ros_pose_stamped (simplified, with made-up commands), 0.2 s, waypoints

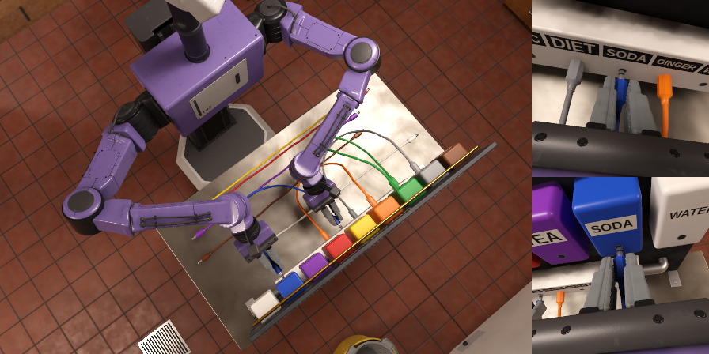R 612 -200 275, 82 -2 -58, -2 -100 -1, 15. L 623 34 110, 82 -4 -58, -5 -100 0, 15. Base. Camera 595 -210 1345, -17 13 -98, 64 77 -1
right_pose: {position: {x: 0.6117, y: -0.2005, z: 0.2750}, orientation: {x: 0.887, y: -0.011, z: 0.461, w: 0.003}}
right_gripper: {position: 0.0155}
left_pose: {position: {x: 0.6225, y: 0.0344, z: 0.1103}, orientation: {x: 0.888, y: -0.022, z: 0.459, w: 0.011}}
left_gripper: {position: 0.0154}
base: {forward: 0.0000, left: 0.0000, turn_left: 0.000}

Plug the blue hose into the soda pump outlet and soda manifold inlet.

right_pose: {position: {x: 0.6241, y: -0.2009, z: 0.2747}, orientation: {x: 0.888, y: -0.012, z: 0.460, w: 0.004}}
right_gripper: {position: 0.0004}
left_pose: {position: {x: 0.6352, y: 0.0338, z: 0.1111}, orientation: {x: 0.887, y: -0.020, z: 0.462, w: 0.007}}
left_gripper: {position: 0.0004}
base: {forward: 0.0008, left: 0.0000, turn_left: 0.000}
